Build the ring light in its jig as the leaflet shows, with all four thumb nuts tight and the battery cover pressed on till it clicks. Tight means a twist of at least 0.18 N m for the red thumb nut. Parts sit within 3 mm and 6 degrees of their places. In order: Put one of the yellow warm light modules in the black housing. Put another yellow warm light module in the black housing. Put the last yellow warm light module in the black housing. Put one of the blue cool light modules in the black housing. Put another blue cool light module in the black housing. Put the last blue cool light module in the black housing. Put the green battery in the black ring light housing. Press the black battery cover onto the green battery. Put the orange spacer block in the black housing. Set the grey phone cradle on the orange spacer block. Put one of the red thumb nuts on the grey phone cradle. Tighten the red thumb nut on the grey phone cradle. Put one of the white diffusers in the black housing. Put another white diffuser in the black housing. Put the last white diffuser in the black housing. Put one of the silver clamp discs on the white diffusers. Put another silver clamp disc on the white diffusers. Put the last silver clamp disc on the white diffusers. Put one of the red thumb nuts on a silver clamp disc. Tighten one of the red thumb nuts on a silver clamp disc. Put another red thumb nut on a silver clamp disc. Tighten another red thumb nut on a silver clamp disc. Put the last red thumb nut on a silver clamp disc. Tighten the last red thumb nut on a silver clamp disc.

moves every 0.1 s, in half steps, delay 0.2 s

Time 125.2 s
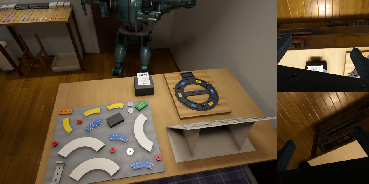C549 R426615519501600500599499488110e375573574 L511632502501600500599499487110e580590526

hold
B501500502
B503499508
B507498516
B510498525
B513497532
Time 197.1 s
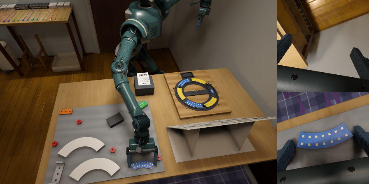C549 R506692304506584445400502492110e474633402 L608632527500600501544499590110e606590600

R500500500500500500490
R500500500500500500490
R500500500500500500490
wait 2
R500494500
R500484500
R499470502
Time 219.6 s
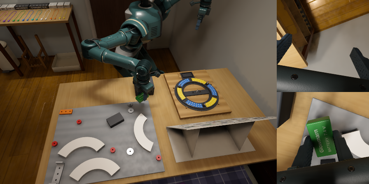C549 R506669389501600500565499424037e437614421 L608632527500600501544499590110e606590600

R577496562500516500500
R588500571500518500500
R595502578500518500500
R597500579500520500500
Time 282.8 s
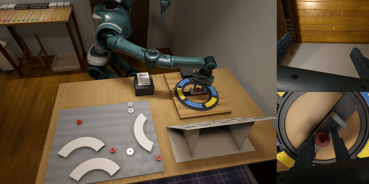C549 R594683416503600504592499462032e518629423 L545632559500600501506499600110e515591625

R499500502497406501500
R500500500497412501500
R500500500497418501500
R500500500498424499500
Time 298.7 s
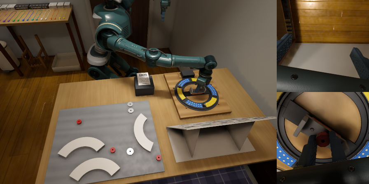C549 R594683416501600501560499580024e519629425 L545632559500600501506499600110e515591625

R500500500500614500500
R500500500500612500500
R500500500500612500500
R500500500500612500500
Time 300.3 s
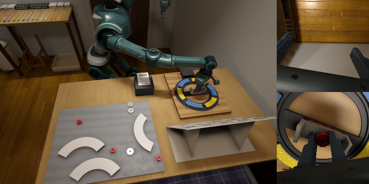C549 R594683416501600501421502439024e519629425 L545632559500600501506499600110e515591625

R499500502500614500500
R499500502500614500500
R501500503500612500500
R501500503500614500500
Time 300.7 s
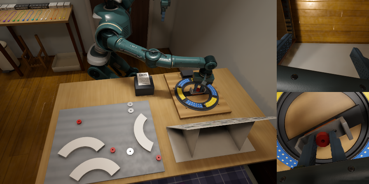C549 R594683416501600501402501522024e519630425 L545632559500600501506499600110e515591625

R501500503500612500500
R500500500500600500500
R500500500500578500500
R502500501500548500500
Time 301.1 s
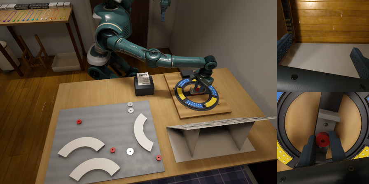C549 R594683416501600501452500588024e519630425 L544632559500600501506499600110e515591625

R502500501500522500500
hold
hold
R502500501501474498510
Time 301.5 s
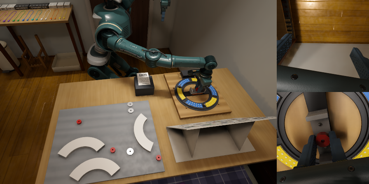C549 R594683416500600501482499598024e519630426 L544632559500600501506499600110e515591625

R502500501501446498508
R498500499500420500500
R498498499499398502500
R500498500500388500500
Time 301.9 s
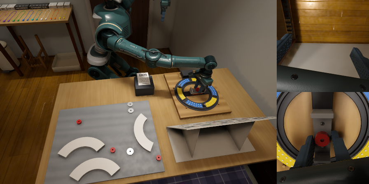C549 R594684416501600501455499589032e519630425 L545632559500600501506499600110e515591625

R502500501500386500500
R500502500500386500500
R500500500500386500500
R499500497500386500500
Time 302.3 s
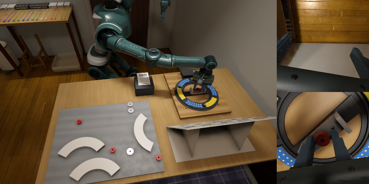C549 R594683416501600501403500526032e519630425 L544632559500600501506499600110e515591625

R499500497500386500500
R500500500500388500500
R502500501500386500500
R500500500500386500500
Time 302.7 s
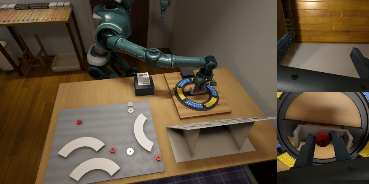C549 R594683416501600501418501443032e519630426 L545632559500600501506499600110e515591625

R500500500500386500500
R500500500500386500500
R500500500500388500500
R500500500500386500500
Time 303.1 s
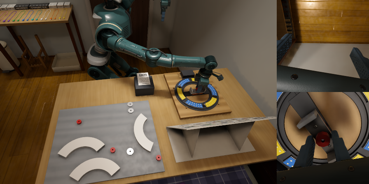C549 R594683416500600501491501400032e519629426 L544632559500600501506499600110e515591625

R500500500500386500500
R500500500500386500500
R500500500500386500500
R500500500500388500500
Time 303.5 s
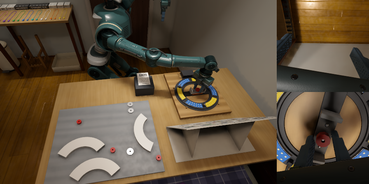C549 R594683416501600501571500429032e519629426 L545632559500600501506499600110e515591625

R500498500500388500500
R500498500500386500500
R500500500500386500500
R500502500500388500500
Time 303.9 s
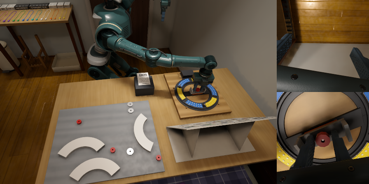C549 R594683416501600501600499508032e519629425 L545632559500600501506499600110e515591625

R500500500500390500500
R500500500500412500500
R500500500500436500500
R500500500499466502500
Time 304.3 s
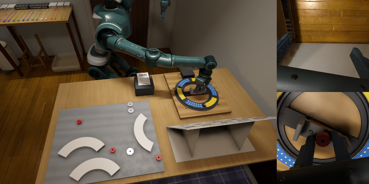C549 R594683416501600501561498579032e519629425 L545632559500600501506499600110e515591625

hold
hold
R500500500500500500500
hold
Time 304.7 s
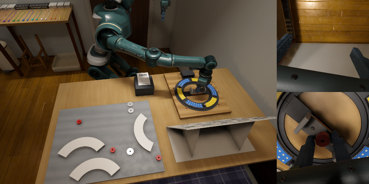C549 R594683416501600501542499591032e519629425 L544632559500600501506499600110e515591625

R500500500500500500468
hold
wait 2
R500500500500504500500
R500500500500524500500
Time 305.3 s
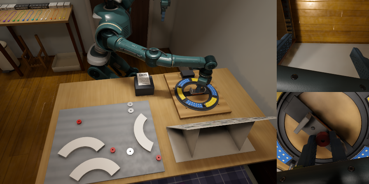C549 R594683416501600501542499591025e519629425 L545632559500600501506499600110e515591625

R500500500500550500500
R500500500501580498500
R500500500501602498500
R500500500501612498500
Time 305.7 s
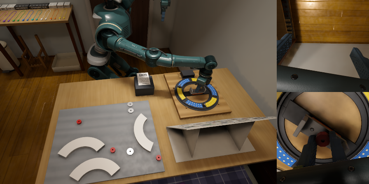C549 R594683416501600501559499581025e519629425 L545632559500600501506499600110e515591625

R500500500501612498500
R500500500501612498500
R500500500501614498500
R500500500501614498500
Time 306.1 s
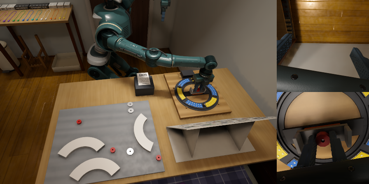C549 R594683416500600501599499512025e519629425 L545632559500600501506499600110e515591625

R500500500501612498500
R500500500500614500500
R500500500500614500500
R500500500498614499500
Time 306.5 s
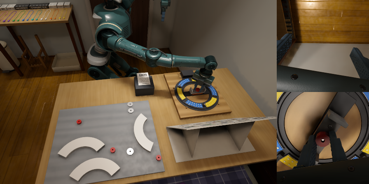C549 R594683416500600501573501432025e519629426 L545632559500600501506499600110e515591625

R500500500500612500500
R500500500500614500500
R500500500500612500500
R500500500500614500500
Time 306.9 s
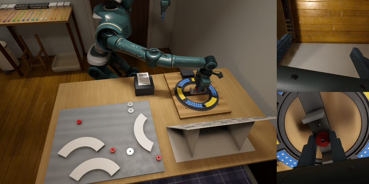C549 R594683416501600502495502400025e519629426 L545632559500600501506499600110e515591625

R500500500500614500500
R500500500500614500500
R500500500500614500500
R500500500500612500500
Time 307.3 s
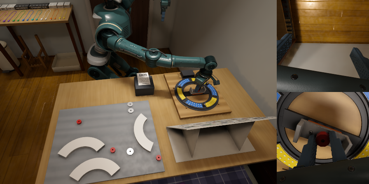C549 R594683416501600502421502439025e519630425 L544632559500600501506499600110e515591625

R500500500500614500500
R500500500500616500500
R500500500500612500500
R500500500500612500500
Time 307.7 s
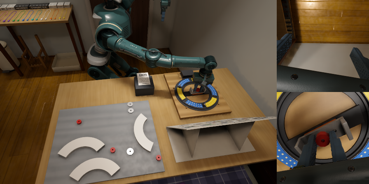C549 R594684416501600501402501522025e519630425 L545632559500600501506499600110e515591625

R500500500500612500500
R500500500500592500500
R500500500500566500500
R500500500500534500500
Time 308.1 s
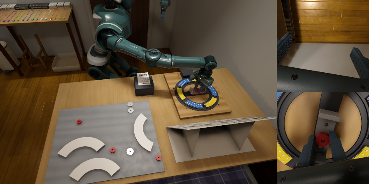C549 R594684416501600501452500588025e519630425 L545632559500600501506499600110e515591625

R500500500500510500500
hold
hold
R500500500500476500510
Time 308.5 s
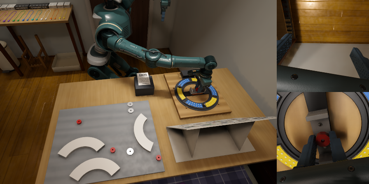C549 R594684416501600501481499598025e519630425 L545632559500600501506499600110e515591625

R500500500500450500507
R500500500500424500500
R500500500500402500500
R500500500500392500500
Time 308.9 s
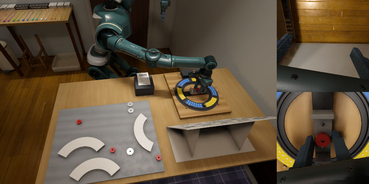C549 R594684416501600501456499590032e519630425 L545632559500600501506499600110e515591625

R500500500500390500500
R500500500500390500500
R500500500500390500500
R500500500500390500500
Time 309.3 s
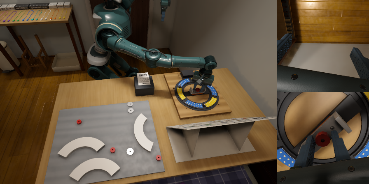C549 R594684416501600501405501530032e519630425 L545632559500600501506499600110e515591625

R500500500500390500500
R500500500500392500500
R500500500500390500500
R500500500498392499500
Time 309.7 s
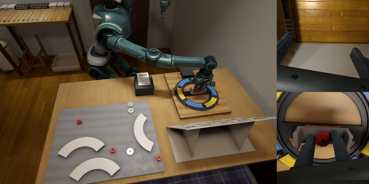C549 R594684416501600502414502448032e519630425 L545632559500600501506499600110e515591625

R500500500498390499500
R500500500500390500500
R502500501500392500500
R500500500500390500500
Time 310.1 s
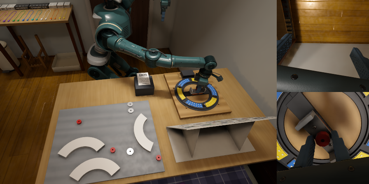C549 R594684416501600501481501402032e519629425 L544632559500600501506499600110e515591625

R500500500500390500500
R500500500500392500500
R500500500500392500500
R500500500500390500500
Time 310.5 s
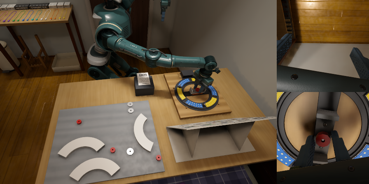C549 R594684416501600501560500420032e519629425 L544632559500600501506499600110e515591625

R500500500500390500500
R500500500500390500500
R500500500500394500500
R500500500500412500500
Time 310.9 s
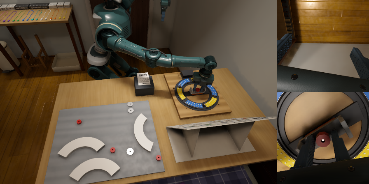C549 R594684416501600501600499490032e519629425 L545632559500600501506499600110e515591625

R500500500500438500500
R500500500500466500500
hold
hold
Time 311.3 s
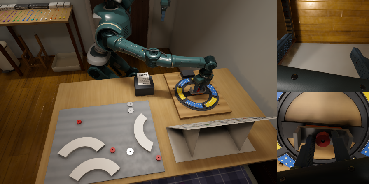C549 R594684416501600502588498547032e519629425 L545632559500600501506499600110e515591625

R500500500500502500468
hold
hold
hold
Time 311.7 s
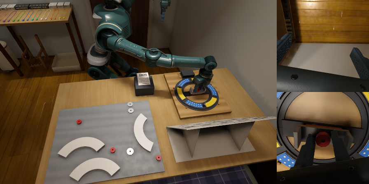C549 R594684416501600502588498548026e519629425 L545632559500600501506499600110e515591625

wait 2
R500500500500502500500
R500500500500520500500
R500500500500544500500
R500500500500572500500
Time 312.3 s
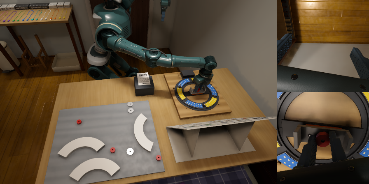C549 R594684416501600502588498548024e519629425 L545632559500600501506499600110e515591625

R500500500500590500500
R500500500500598500500
R500500500500602500500
R500500500500604500500
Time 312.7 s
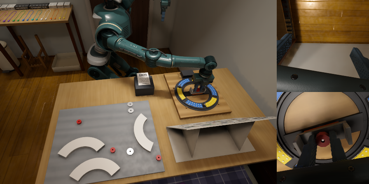C549 R594684416501600501600499500024e519629425 L545632559500600501506499600110e515591625

R500500500500602500500
R500500500500602500500
R500500500500602500500
R500500500500602500500
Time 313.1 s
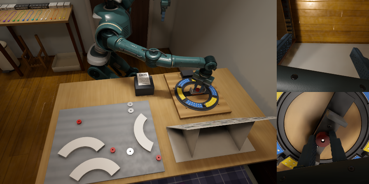C549 R594684416501600501571500430024e519629425 L545632559500600501506499600110e515591625

R500500500500600500500
R500500500500602500500
R500500500500600500500
R500500500500602500500
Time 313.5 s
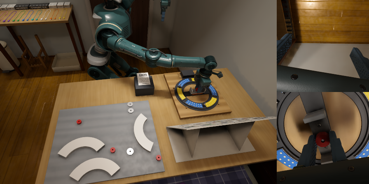C549 R594684416501600501501501400024e519629425 L545632559500600501506499600110e515591625

R500500500500600500500
R500500500500600500500
R500500500500602500500
R499500502500602500500
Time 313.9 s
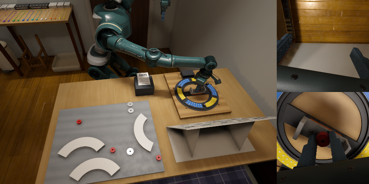C549 R594684416501600501432501427024e519630426 L545632559500600501506499600110e515591625

R500500500500598500500
R500500500500486500500
R500500500500446500500
hold
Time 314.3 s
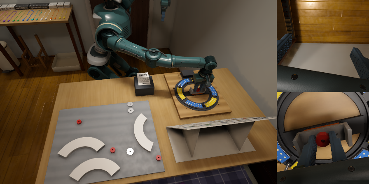C549 R594684416500600501400500493024e519630426 L544632559500600501506499600110e515591625

hold
hold
R500500500500508500500
R500500500500516500500
R501500498500520500500
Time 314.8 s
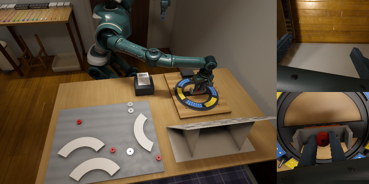C549 R594684416500600501404501471023e519630426 L545632559500600501506499600110e515591625

R501500498500520500500
R501500498500514500500
hold
hold
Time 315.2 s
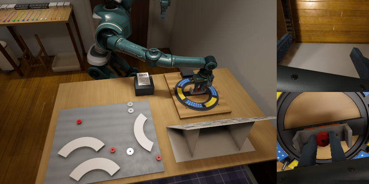C549 R594684416500600501402501481023e519630426 L544632559500600501506499600110e515591625

R500500500500504500523
hold
hold
hold
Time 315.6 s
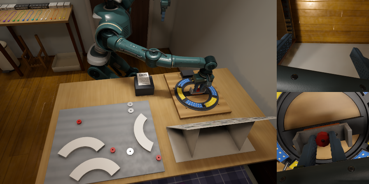C549 R594684416500600501402501482028e519630426 L545632559500600501506499600110e515591625

hold
hold
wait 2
R500494500
R500484500
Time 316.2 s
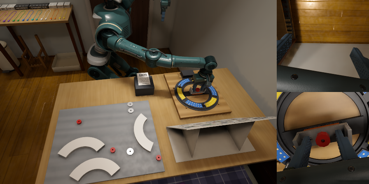C549 R594684416500600501401501484046e519630426 L545632559500600501506499600110e515591625

R500468500
R499452497498502499500
R489454491496504500500
R474474481496504500500
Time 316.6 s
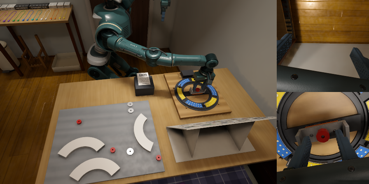C549 R594679416501600501401501484046e519628426 L545632559500600501506499600110e515591625

R453492466496508500500
R427498447493514500500
R409500434491516499500
R401500429488518500500
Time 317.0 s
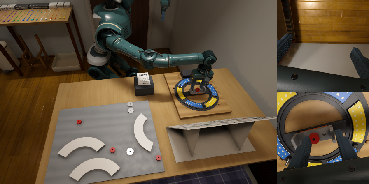C549 R586673410501600497401501489046e513626417 L545632559500600501506499600110e515591625

R396500426488520500500
R396500426488518500500
R396500426489518503500
R397498427489520503500
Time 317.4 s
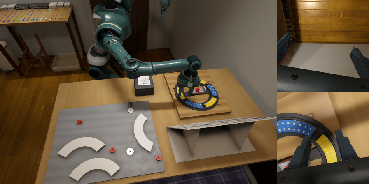C549 R564673393501599487400502503046e491627400 L545632559500600501506499600110e515591625

R397498427489520503500
R397500427489518503500
R397500427488518504500
R396498426488520504500
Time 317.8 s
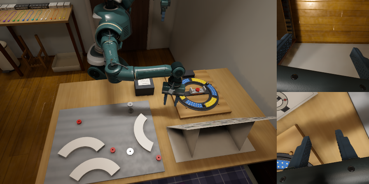C549 R541673377498598478402502518046e470627392 L544632559500600501506499600110e515591625

R397498427489520503500
R394500427488518504500
R394498427490518505500
R397498427490518505500e438498509
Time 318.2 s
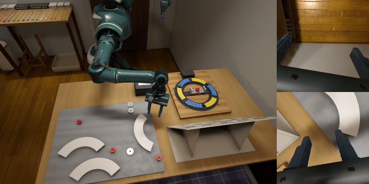C549 R518672360492595470405502532046e451626390 L545632559500600501506499600110e515591625

R397498427488520504500e442502511
R396500426489520507500
R397498427489518507500
R394498427489518507500
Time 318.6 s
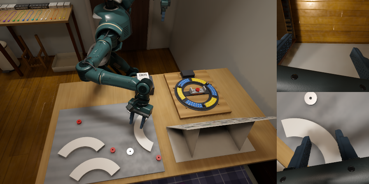C549 R495672343484592464411502545046e436625392 L545632559500600501506499600110e515591625

R394498427490520505500
R397498427490520508500e478500510
R397498427490518508500e488502504
R394498427490518508500e494500501
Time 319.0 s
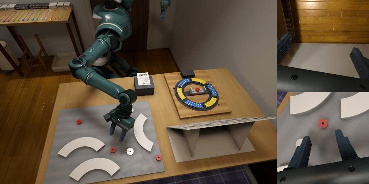C549 R472671326474588460418502558046e428623395 L544632559500600501506499600110e515591625

R394498427490518508500e503500499
R399498428490516508500e516500493
R407498433490514508500e522506490
R423496445491510506500
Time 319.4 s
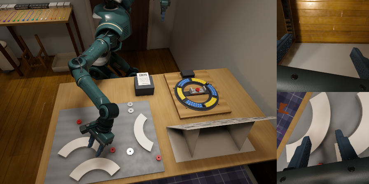C549 R449671310463583459427501568046e426623395 L544632559500600501506499600110e515591625

R445498459494506506500
R470500477
R490500489
hold
